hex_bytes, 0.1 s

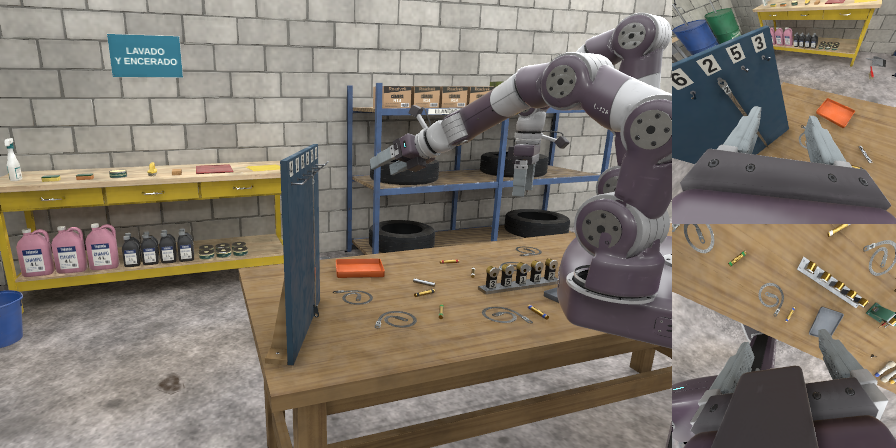R 516 240 1215, 0 100 0, 56 0 83, 94. L 124 165 1137, -65 46 60, 75 29 60, 63. Base. Camera 608, 0 27 96, 100 0 0

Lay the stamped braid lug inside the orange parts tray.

80080080080080080000086B79C8218B281978B5A1800800800
